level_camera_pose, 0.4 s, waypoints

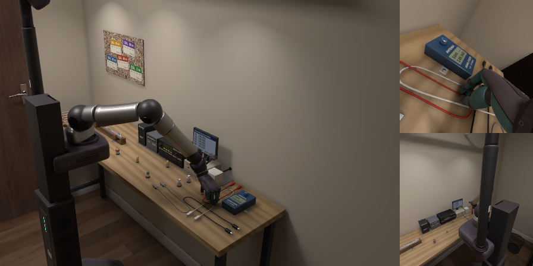R 100 953 1407, 5 100 2, 66 -2 -75, 0, tips 15 37 125, 24 52 126, 6 53 126, -10 40 66, -22 39 59. Base. Camera 969, 2 40 92, 100 -4 0
R525738602505600502566498425000t500500500i500500500m500500500r500500500l500500500 B500500500

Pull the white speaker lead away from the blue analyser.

R524736601505600502567498426000t500508499i499495499m500493500r500500499
